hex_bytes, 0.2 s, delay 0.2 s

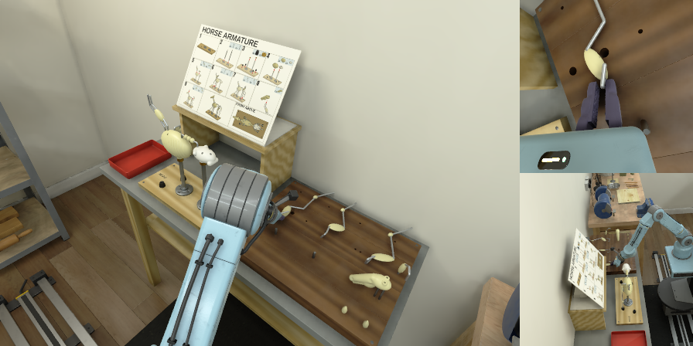R 105 698 672, 51 70 51, 59 14 -79, 11. Base. Camera 714, 3 61 79, 100 -6 0

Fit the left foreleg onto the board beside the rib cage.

800800800800800800FFF800800800
